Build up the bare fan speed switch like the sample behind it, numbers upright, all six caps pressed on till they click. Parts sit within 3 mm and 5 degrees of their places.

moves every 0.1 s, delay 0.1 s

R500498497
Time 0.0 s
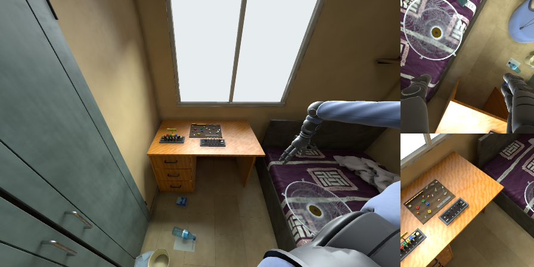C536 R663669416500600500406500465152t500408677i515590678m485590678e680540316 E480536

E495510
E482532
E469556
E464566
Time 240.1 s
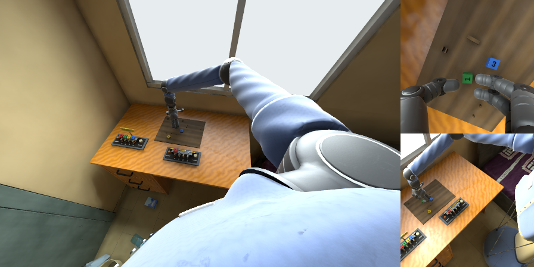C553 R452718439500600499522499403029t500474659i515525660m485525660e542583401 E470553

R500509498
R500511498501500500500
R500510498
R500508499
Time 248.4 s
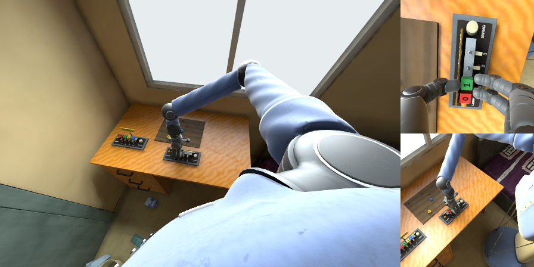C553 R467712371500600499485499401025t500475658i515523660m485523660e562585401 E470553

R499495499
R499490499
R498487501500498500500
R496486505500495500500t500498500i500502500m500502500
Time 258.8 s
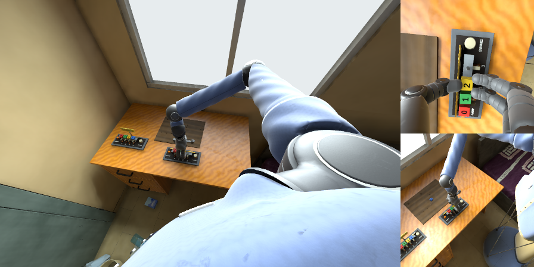C553 R475712369502600500484500401017t500479658i515518660m485518660e567585400 E470553

Rt500498500i500502500m500502500
Rt500497499i500504499m500504499
R500499499i500504500
Rt500498500
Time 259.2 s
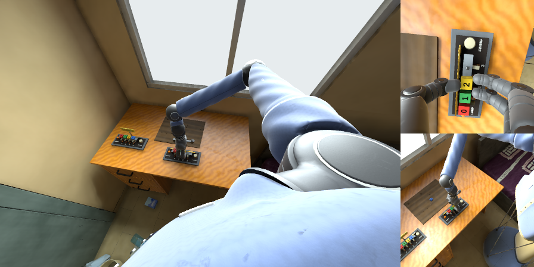C553 R474712369502600500484500401023t500476658i515521660m485521659e567585401 E470553

Ri500502500m500501500
R500498499m500501501
R500494499
R499490499
R499487501500502500500
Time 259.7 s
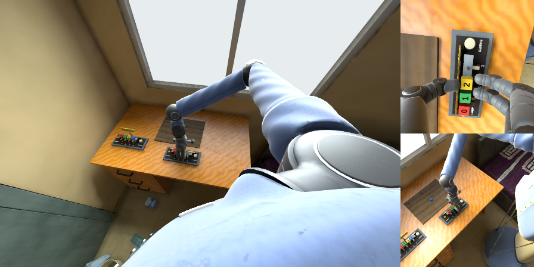C553 R475711370502600500484500401026t500474658i515523660m485523660e567585401 E470553

R499486506500505500500t500499500i500502500m500502500
R497489516500512500500e505492501
R495494527500520500500i500501500e504493501
R493499537501527500500
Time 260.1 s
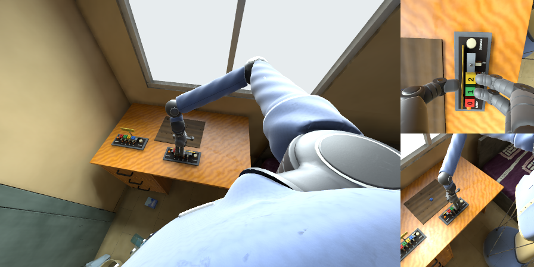C553 R474706374502600500475500403028t500474658i515525660m485525660e568581401 E470553

R492503544501532500500
R491506547501535501500
R491509548501535501500
R491510548501535501500
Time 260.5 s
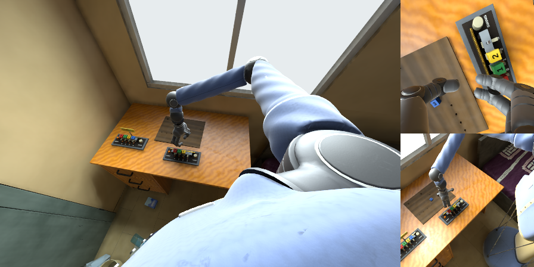C553 R471708392501600499433500425029t500474658i515525660m485525660e569582401 E470553

R491511547501535500500e490509499
R492511545501534500500e488509499
R492510542501532501500e490512498
R494510535502526501500e490512498
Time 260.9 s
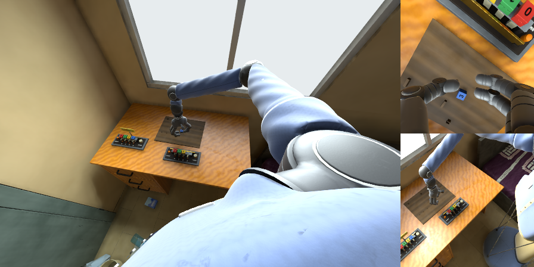C553 R467713414501600498405500470029t500474658i515525660m485525660e565586400 E470553

R496508526502519500500
R497504515501511500500
R498501506501505500500
hold
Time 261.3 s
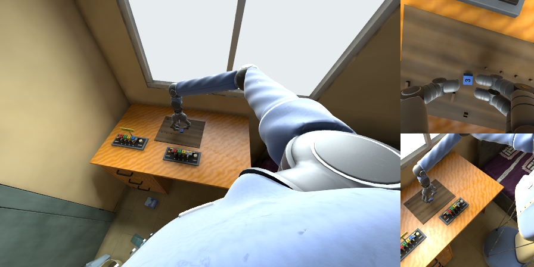C553 R465717426500600498400500500029t500474658i515525660m485525660e561590400 E470553

hold
hold
hold
hold
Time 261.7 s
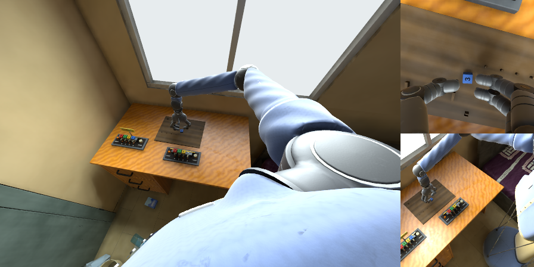C553 R465717427500600499400500502029t500474658i515525660m485525660e561590400 E470553

hold
R499503499
R499507499
R499510498501500501500
R500512499
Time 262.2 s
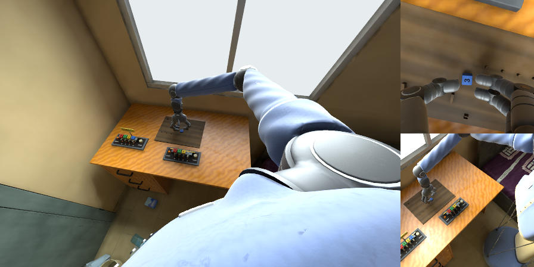C553 R465720427500600499400500502029t500474658i515525660m485525660e560591399 E470553

R500511499
R499508499
R500505499
R500503499
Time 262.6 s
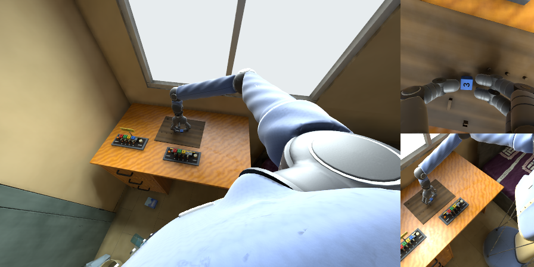C553 R465725427499600500400499502029t500474658i515525660m485525660e560594398 E470553

hold
hold
Rt500505500i500496500m500496500
Ri500495500m500495500
Rt500505500i500495500m500495500
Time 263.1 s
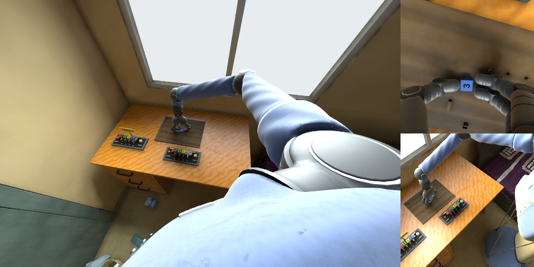C553 R465726427499600500400499502027t500475658i515524660m485524660e560595398 E470553

Rt500503500i500495500m500495500
Rt500499499i500499499m500499499
Rt500501498i500498498m500498498
Rt500504497i500497498m500496498
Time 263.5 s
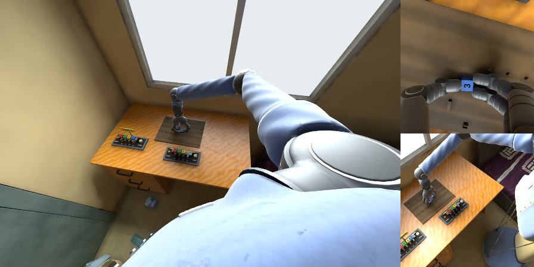C553 R465726427499600500400499502020t500477659i515520661m485521661e560595398 E470553

hold
Rt500506498i500496499m500496499
hold
Ri500495498m500495498
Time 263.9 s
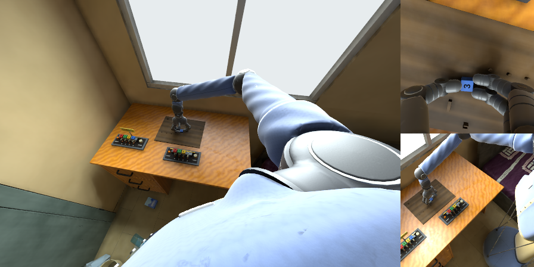C553 R465726427499600500400499502019t500478658i515520660m485520660e560595398 E470553

hold
hold
R500496499
R500494498
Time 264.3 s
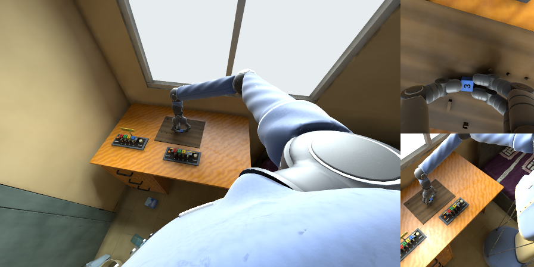C553 R465726427499600500400499502019t500478658i515520660m485520660e560595398 E470553

R501490496500498500500
R502487491500495500500
R505484481500488500500
R508482470500480500500e513487503
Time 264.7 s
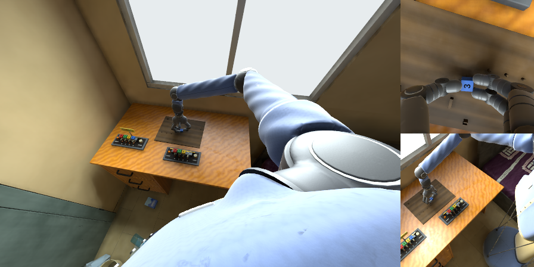C553 R465722425499600500400499498019t500478658i515520660m485520660e562593399 E470553

R511480460499473500500e517483503
R513480452499467500500
R515481449499465500500
R515482448499464500500
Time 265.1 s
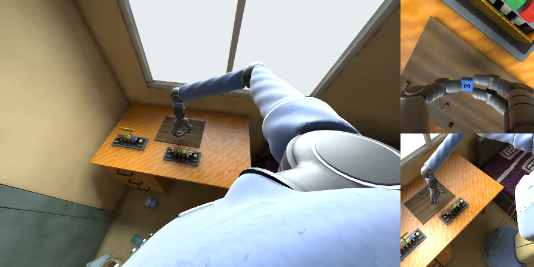C553 R470714409499600500409499460019t500478658i515520660m485520660e570586400 E470553

R515483448499464501500
R514485448499465501500e514489500
R514488450499466500500
R512491453499468500500
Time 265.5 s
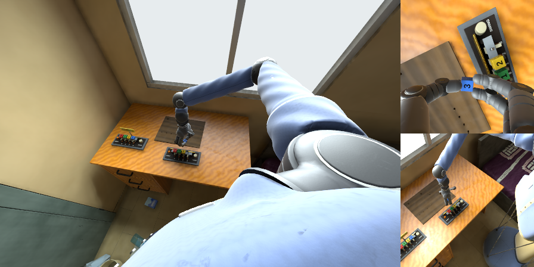C553 R477707387497600499443498418019t500478658i515520660m485520660e578581400 E470553

R510497462499473500500
R508502471499480500500
R505505482499488500500
R502506491499495500500
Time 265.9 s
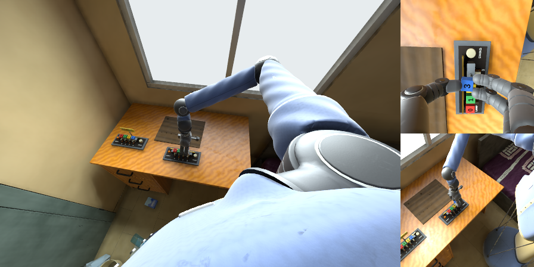C553 R481706370498600498480498402019t500478658i515520660m485520660e579581400 E470553

R501505496
R500502498
R499500499500500500500
hold
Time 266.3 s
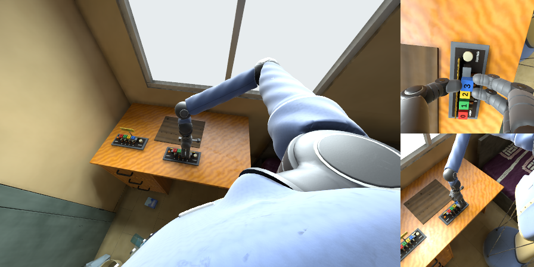C553 R482709368498600497485497401019t500478658i515520660m485520660e579583399 E470553

hold
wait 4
R500501499500500499500
R501503499500500498500
R500503499
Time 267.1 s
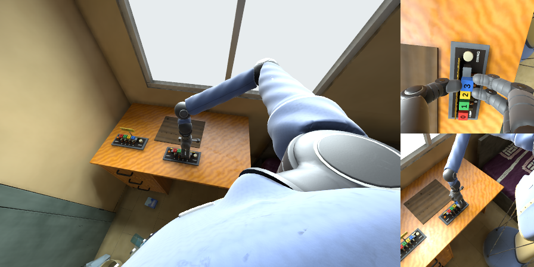C553 R482709368499600497485497401019t500478658i515520660m485520660e579583399 E470553

R499502499
R500502499
R500502498
R500502498e498499500
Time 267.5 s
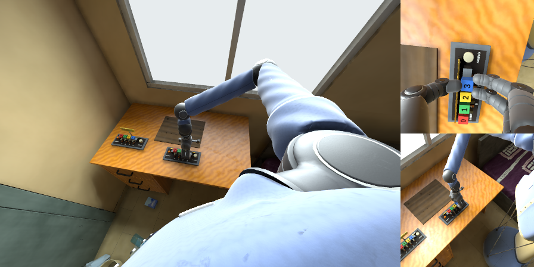C553 R483711368499600497485497401019t500478658i515520660m485520660e578584399 E470553

R499502499e498499500
hold
hold
hold
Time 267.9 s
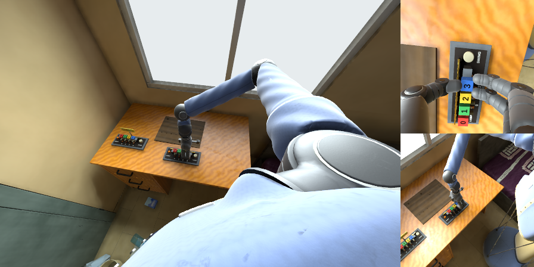C553 R482712368499600497485497401019t500478658i515520660m485520660e577584400 E470553

R500501498t500509496i500492497m500491496
R500503498t500515492i500487494m500487493
R500505499t500516492i500486494m500486493
R500506499
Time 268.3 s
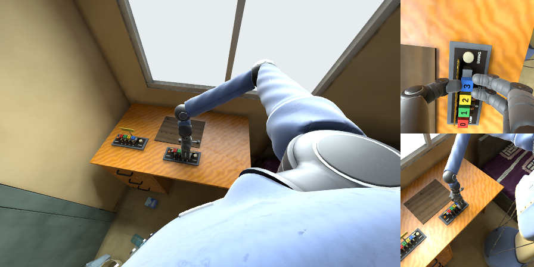C553 R482713368499600497485497401017t500479657i515519659m485519659e577584399 E470553

R500508499
R500510498
R500511498500500499500i500486494
R500511498
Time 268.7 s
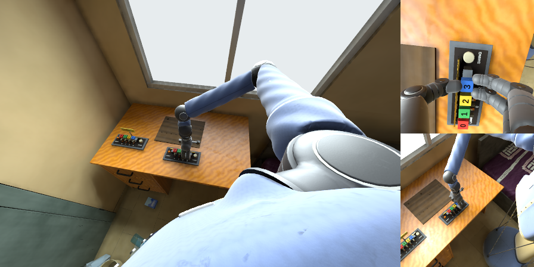C553 R482714369499600497485497401018t500479656i515519659m485519658e577585400 E470553

R500508499
R500504499
R500500498
R500496498
R500495499
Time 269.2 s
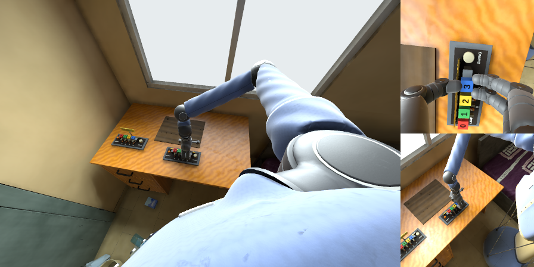C553 R482714369500600497485497401017t500479657i515519659m485519659e576585400 E470553

R500495498
hold
hold
Rt500512493i500489495m500489495
Rt500504498i500496498m500496498
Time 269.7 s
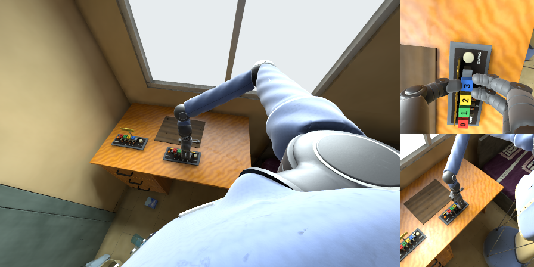C553 R482713368500600497485497401017t500479658i515519660m485519660e577585399 E470553

Rt500499500i500501500m500501500
Rt500498500i500502500m500502500
Rt500497500i500503500m500503500
Rt500498499
hold
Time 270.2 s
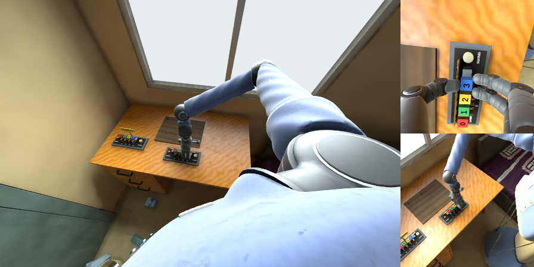C553 R482713368500600497485497401023t500476659i515521660m485521660e577584399 E470553

Ri500502500m500501500
R499498499m500501500
R499492499t500500501
R499484499t500497501i500504500m500504500
R499473499t500489501i500512500m500512500
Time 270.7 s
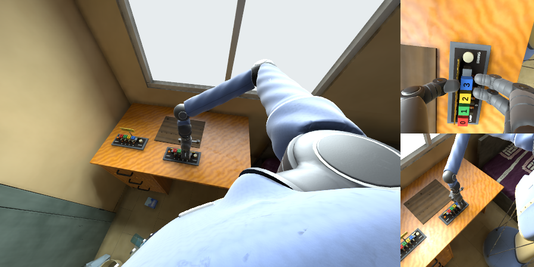C553 R482711368500600497485497401026t500474658i515523661m485523660e577584399 E470553

R498464499t500487507i500516508m500516508e504478504
R497458499t500488508i500512508
R496457499i500507506m500507506
R496460499e497465505
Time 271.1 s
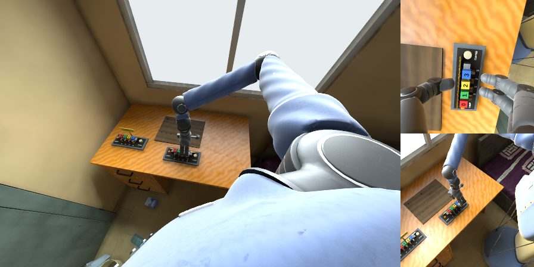C553 R482697368499600497485497401054t500461664i515538667m485538667e578575401 E470553

R498465500t500498502m500501501e494453506
R498476500e495463504
R499487498t500501499e496481501
Rt500501499e500491501
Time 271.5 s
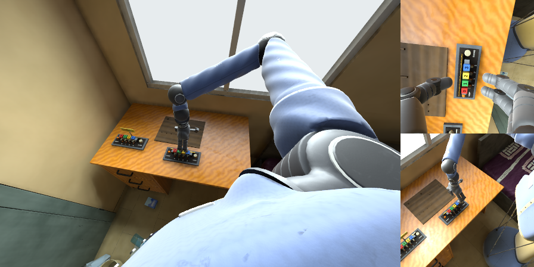C553 R481683369499600497485497401060t500458668i515540669m485541669e576559403 E470553

R500498499
Rt500499500
hold
hold
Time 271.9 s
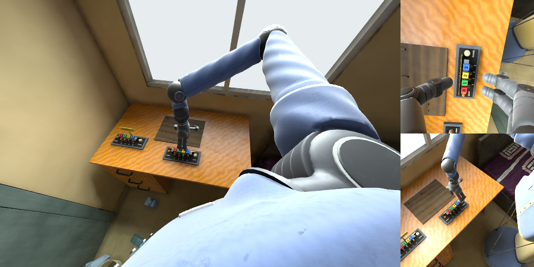C553 R481680368500600497485497401060t500459667i515540669m485541669e575555403 E470553

hold
hold
hold
hold
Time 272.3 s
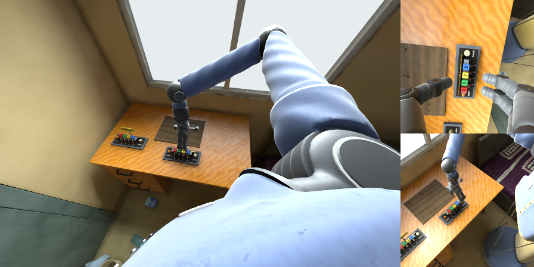C553 R481680368500600497485497401060t500458667i515540669m485541669e575555403 E470553

hold
hold
hold
hold
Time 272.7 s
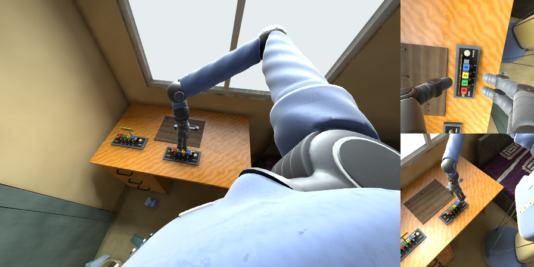C553 R481680368500600497485497401060t500458667i515540669m485541669e575555403 E470553

done
